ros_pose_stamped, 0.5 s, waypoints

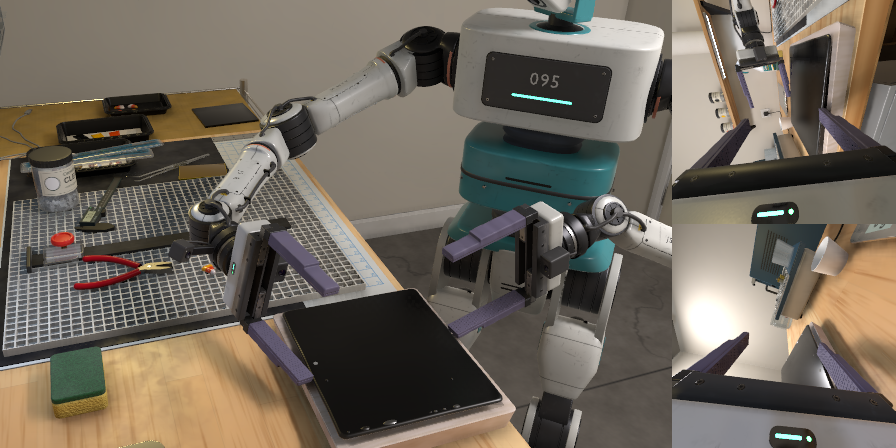R 711 -149 108, 46 88 -13, 9 -20 -98, 128. L 541 -15 108, 78 -59 -21, -19 10 -98, 128. Camera 1339 159 638, -80 -36 -47, -42 91 2
right_pose: {position: {x: 0.7108, y: -0.1493, z: 0.1083}, orientation: {x: -0.744, y: 0.119, z: -0.213, w: 0.623}}
right_gripper: {position: 0.1280}
left_pose: {position: {x: 0.5413, y: -0.0152, z: 0.1077}, orientation: {x: -0.359, y: 0.691, z: -0.567, w: 0.268}}
left_gripper: {position: 0.1280}

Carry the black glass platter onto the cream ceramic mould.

right_pose: {position: {x: 0.7001, y: -0.1375, z: 0.1017}, orientation: {x: -0.739, y: 0.122, z: -0.184, w: 0.636}}
left_pose: {position: {x: 0.5480, y: -0.0173, z: 0.1075}, orientation: {x: -0.352, y: 0.677, z: -0.583, w: 0.279}}
